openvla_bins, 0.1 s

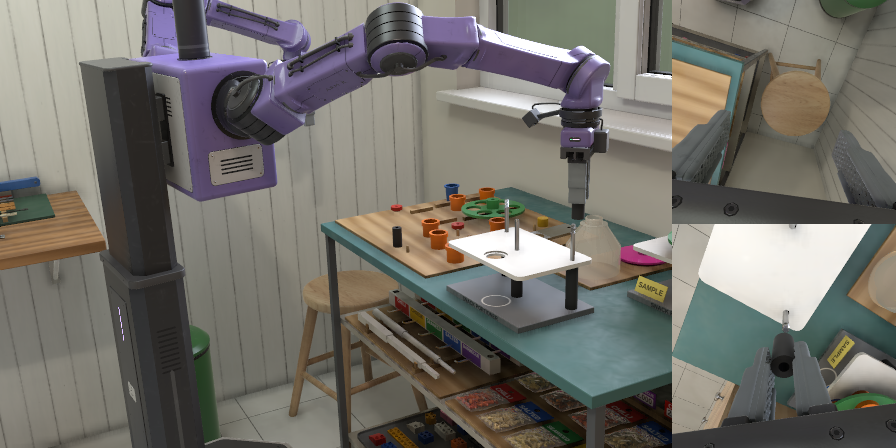R 425 -52 1423, 7 95 29, 43 -29 85, 21. L -96 -278 2146, 6 95 30, -51 -23 83, 94. Base. Camera 634, -7 -95 -30

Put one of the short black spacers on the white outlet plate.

125 130 130 128 128 128 0 128 128 128 128 128 128 255 128 128 128
